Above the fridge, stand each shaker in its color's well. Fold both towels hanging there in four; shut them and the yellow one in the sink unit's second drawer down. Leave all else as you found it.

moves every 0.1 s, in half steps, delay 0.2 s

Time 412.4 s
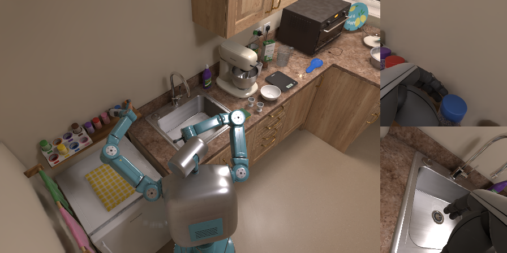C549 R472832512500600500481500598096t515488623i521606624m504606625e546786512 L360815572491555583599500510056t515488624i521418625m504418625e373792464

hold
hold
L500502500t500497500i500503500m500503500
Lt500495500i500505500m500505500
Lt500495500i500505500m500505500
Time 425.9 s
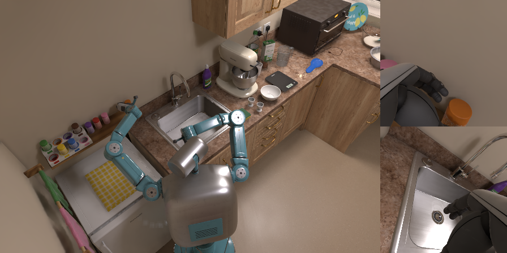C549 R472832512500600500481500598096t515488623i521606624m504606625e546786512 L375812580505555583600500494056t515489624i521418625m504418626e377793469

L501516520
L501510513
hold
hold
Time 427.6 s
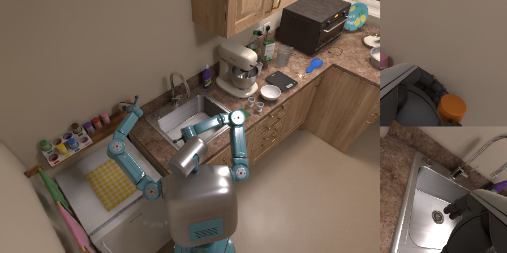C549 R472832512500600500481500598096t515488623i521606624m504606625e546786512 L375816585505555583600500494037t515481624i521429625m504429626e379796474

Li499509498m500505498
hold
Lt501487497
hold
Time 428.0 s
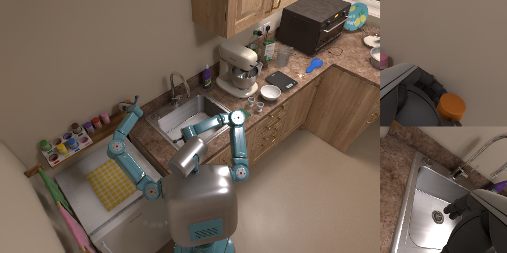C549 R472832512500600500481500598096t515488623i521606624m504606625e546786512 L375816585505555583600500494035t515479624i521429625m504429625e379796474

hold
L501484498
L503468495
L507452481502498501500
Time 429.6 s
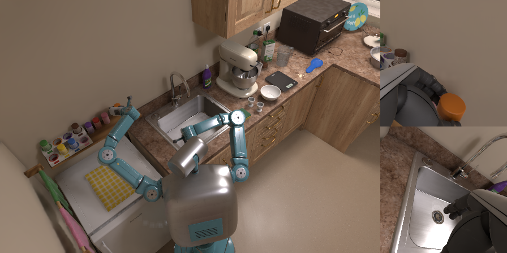C549 R472832512500600500481500598096t515488623i521606624m504606625e546786512 L365796555484555582598500519035t515479624i521429625m504429625e372787456

L438496448500486500500e473520464
L438498448499486502500e474524467
L438498448500486500500
L438496448500486500500
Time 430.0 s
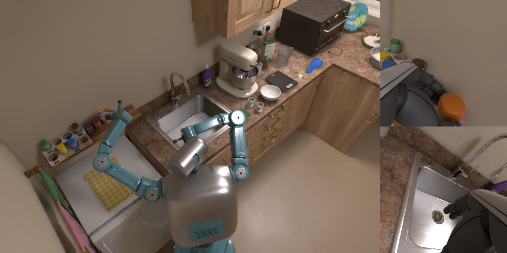C549 R472832512500600500481500598096t515488623i521606624m504606625e546786512 L351795544476554580596500529035t515479624i521429625m504429625e366790448

L440496449500486500500
L439496451500486500500
L437498450500486500500t500487497i500509498m500504499
L438498448499486502500
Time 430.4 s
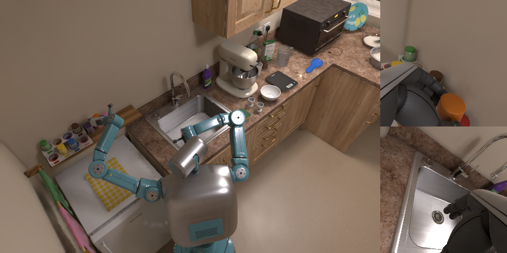C549 R472832512500600500481500598096t515488623i521606624m504606625e546786512 L338794533468554578592500538035t515479624i521429625m504429625e362794441

L438496448500486500500
L438496448500486500500
L440496449500486500500
L439496451500486500500
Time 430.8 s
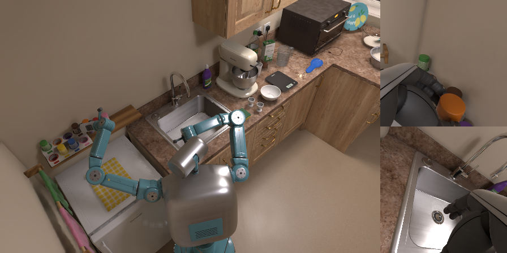C549 R472832512500600500481500598096t515488623i521606624m504606625e546786512 L324794522461554574588500547035t514479624i521429625m504429625e358799434

L437496450500486500500
L438498448499486502500
L438498448500486500500
L440496449500486500500
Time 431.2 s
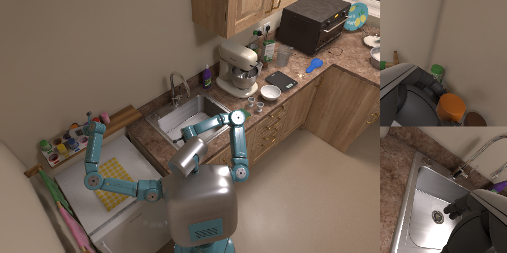C549 R472832512500600500481500598096t515488623i521606624m504606625e546786512 L310793511453555570583500556035t514479624i521429625m504429625e357803429

L439496451502484501500
L435498460502484501500
L433500475500484500500
L432502502499484502500
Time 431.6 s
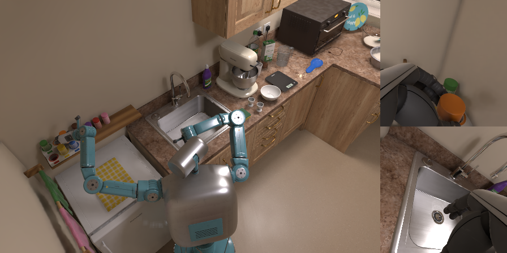C549 R472832512500600500481500598096t515488623i521606624m504606625e546786512 L296793500446554564576500564035t514479624i521429625m504429625e355806426

L436504525499486502500
L450510537
L465514539502496501500
L481518526
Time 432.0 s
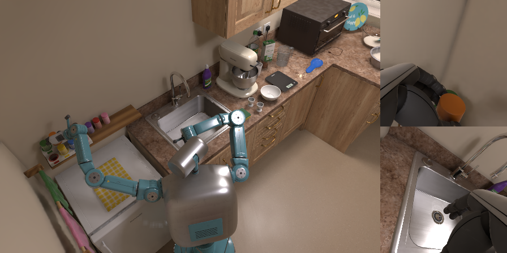C549 R472832512500600500481500598096t515488623i521606624m504606625e546786512 L282794502440555558570500572035t514479624i521429625m504429625e357802432

L492518512
L498512503
hold
hold
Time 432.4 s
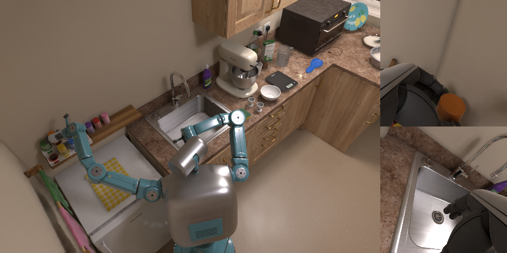C549 R472832512500600500481500598096t515488623i521606624m504606625e546786512 L278797506439554558569500573035t514479624i521429625m504429625e359800439

hold
Lt502487497
hold
L502502501
L501504503
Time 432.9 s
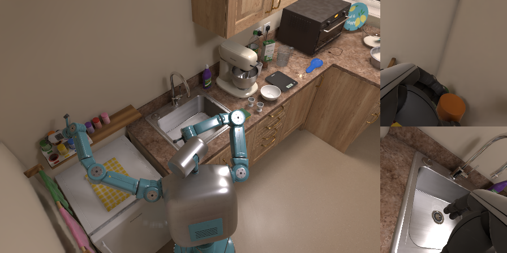C549 R472832512500600500481500598096t515488623i521606624m504606625e546786512 L278797506439554558569500573035t514479624i521429625m504429625e358800438

L501506503
L502508501
L500510500
L500510500
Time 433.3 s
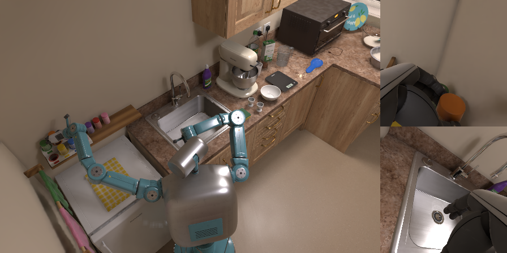C549 R472832512500600500481500598096t515488623i521606624m504606625e546786512 L278798507439554558569500573035t514479624i521429625m504429625e358800439

L500510500
L500510500
L500510500
L500510500
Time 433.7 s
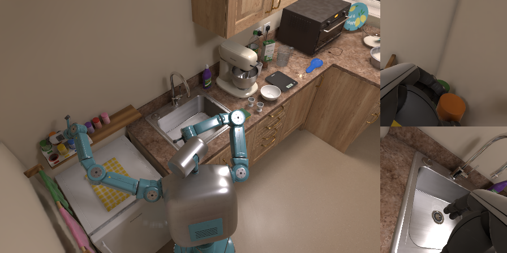C549 R472832512500600500481500598096t515488623i521606624m504606625e546786512 L278801507439554558569500573035t514479624i521429625m504429625e358802438

L500510500
L500510500
L501510498
L501510498
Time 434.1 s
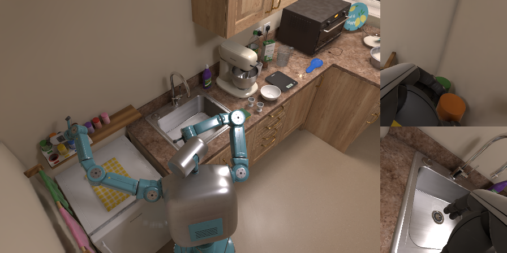C549 R472832512500600500481500598096t515488623i521606624m504606625e546786512 L278803507439554558569500573035t514479624i521429625m504429625e357803437

L500510500
L500510500
L500510500
L500510500
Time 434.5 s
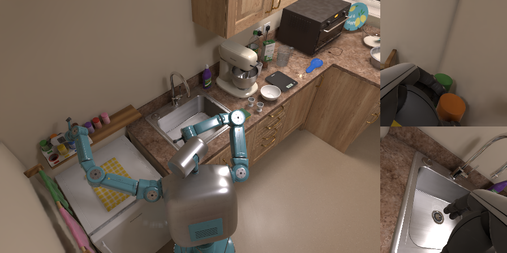C549 R472832512500600500481500598096t515488623i521606624m504606625e546786512 L278805506439554558569500573035t514479624i521429625m504429625e357804436

L500512500
L500500500
hold
hold
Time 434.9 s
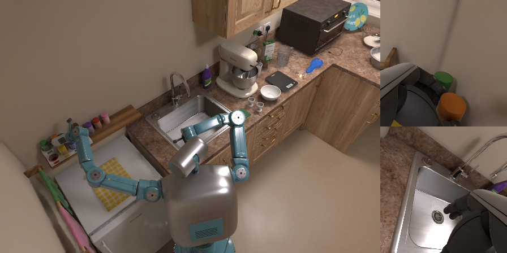C549 R472832512500600500481500598096t515488623i521606624m504606625e546786512 L279806507439553558569500573035t516479624i521429625m504429625e356805436

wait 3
Lt500491499i500506499m500503500
Lt500497500i500502500m500501500
Lt500501500i500499500m500499500
Lt500501500i500499500m500498500
Lt500502500i500498500m500498500
Lt500502500i500497500m500497500
Lt500505500i500494500m500494500
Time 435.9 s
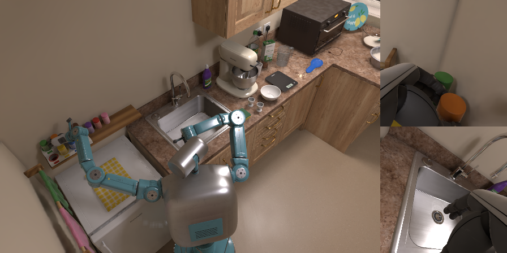C549 R472832512500600500481500598096t515488623i521606624m504606625e546786512 L279806507439554558569500573039t515481624i522427625m504427625e357804436

Lt500504500
Lt500502500
hold
hold
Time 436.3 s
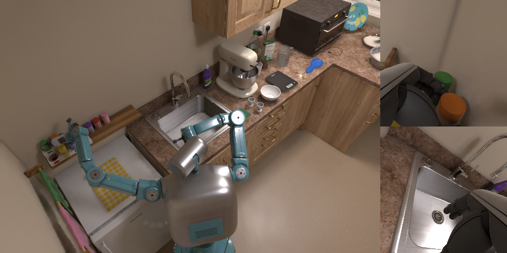C549 R472832512500600500481500598096t515488623i521606624m504606625e546786512 L279806507439554558569500573049t515485624i522422625m503421625e357804436

hold
hold
hold
L499500502
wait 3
L510488492
L521476482
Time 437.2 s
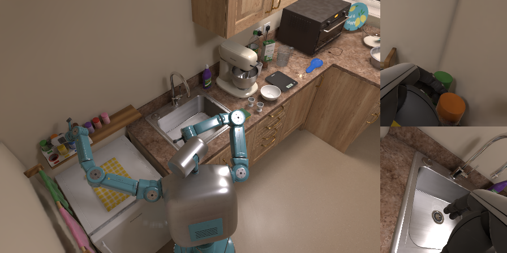C549 R472832512500600500481500598096t515488623i521606624m504606625e546786512 L278806507439554558569500573049t515485624i522421625m503421625e357804436

L536462473
L548456474
L562464492
L568478516t500501500i500499500m501499500
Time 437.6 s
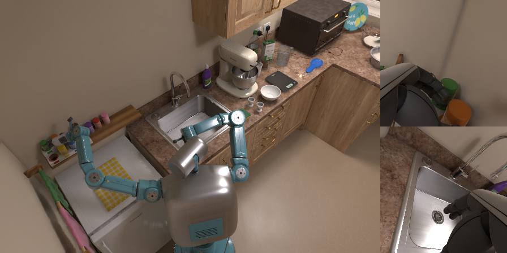C549 R472832512500600500481500598096t515488623i521606624m504606625e546786512 L284800503439554558569500573049t515485624i522421625m503421625e356804433

L570490538
L570502550498500499500
L568508553
L567510555
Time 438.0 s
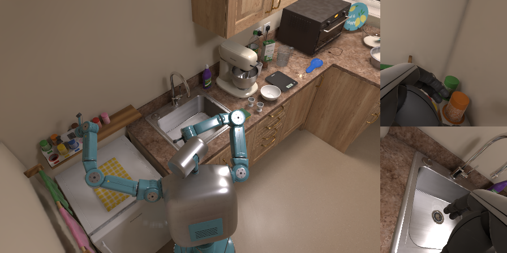C549 R472832512500600500481500598096t515488623i521606624m504606625e546786512 L299796507439554558569500573051t515486624i522421625m504420625e357801432

L567508555
L567508555
L567508555
L567510555
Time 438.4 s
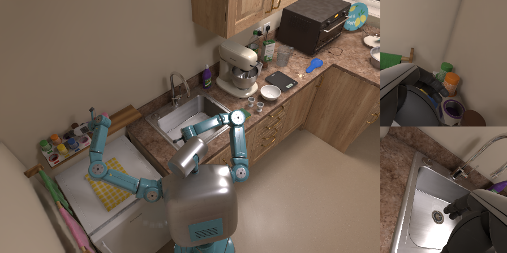C549 R472832512500600500481500598096t515488623i521606624m504606625e546786512 L313798518439554558569500573051t515486624i522421625m504420625e361796440

L567508555
L567508555
L567508555
L567510555
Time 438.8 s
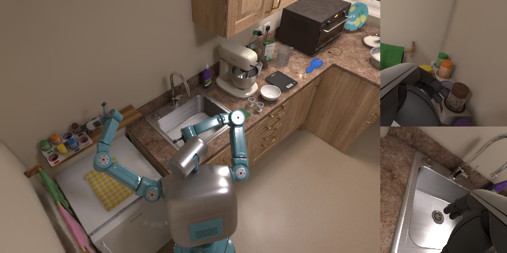C549 R472832512500600500481500598096t515488623i521606624m504606625e546786512 L328799530439554558569500573051t515486624i522421625m504420625e366791450

L564510556
L560514555
L548524550
L533530545
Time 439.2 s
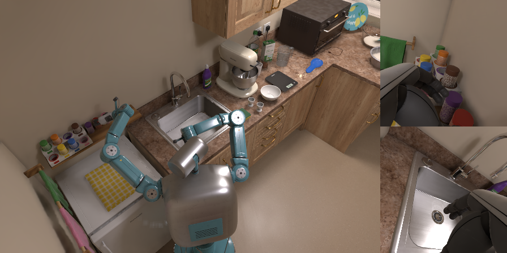C549 R472832512500600500481500598096t515488623i521606624m504606625e546786512 L342802542439554557569500573051t515486624i522421625m504420625e375788462

L519528534
L509522523
L499516516
L489516514
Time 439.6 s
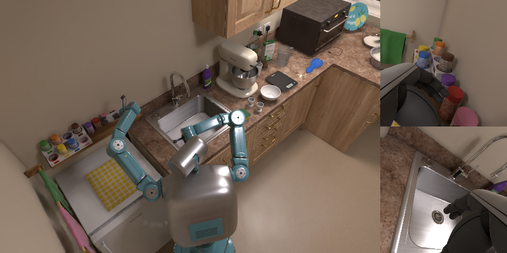C549 R472832512500600500481500598096t515488623i521606624m504606625e546786512 L348807550439554557569500573051t515486624i522421625m504420625e381789471

L483518515e497520512
L483518515e495522511
L483516515e496524514
L484514514e497522512
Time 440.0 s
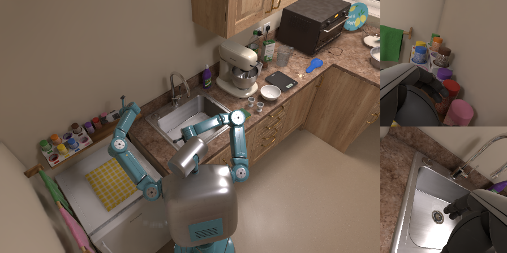C549 R472832512500600500481500598096t515488623i521606624m504606625e546787512 L346811554439555557569500573051t515486624i522421625m504420625e382792474

L484518514e497522512
L484516514e498520511
L490510508
hold
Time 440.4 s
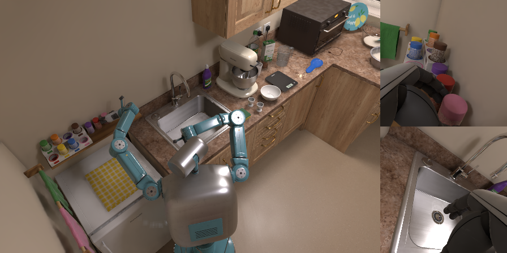C549 R472832512500600500481500598096t515488623i521606624m504606625e546786512 L343815557439555557569500573051t515486624i522421625m504420625e381797477

L500500500500500500500
L500500500
hold
Lt500497500i500503500m500503500
Lt500495500i500505500m500505500
Lt500495500m500505500
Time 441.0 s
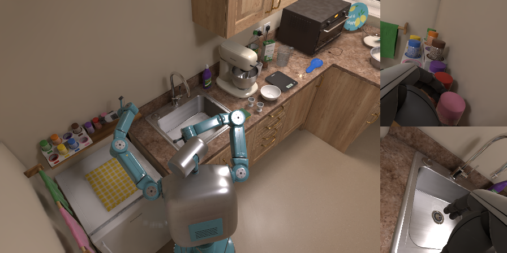C549 R472832512500600500481500598096t515488623i521606624m504606625e546787512 L342816557439555558569500573051t515486624i522421625m504420625e381799478

Lt500496500i500505500m500505500
Lt500496500i500505500m500505500
Li500505500m500505500
Lt500501500i499500500m500505500
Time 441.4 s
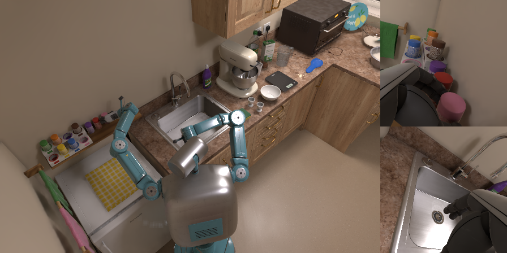C549 R472832512500600500481500598096t515488623i521606624m504606625e546787512 L342816557439555558569500573041t515481624i522426625m504426625e381799478

Lt500497500i499501500m500501500
Lt501491499i500504499m500501499
Lt501486497i500508498m500502498
Lm500504498
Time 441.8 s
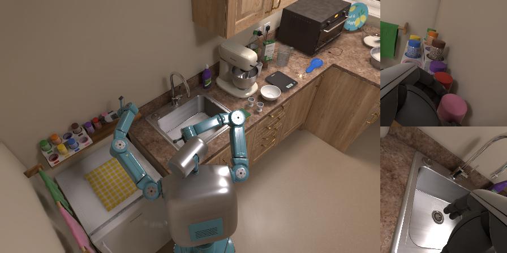C549 R472832512500600500481500598096t515488623i521606624m504606625e546787512 L342816557439555558569500573038t515482624i521428625m504430626e381799478

Lt501487498i500509499m500506499
Li500509498
hold
hold
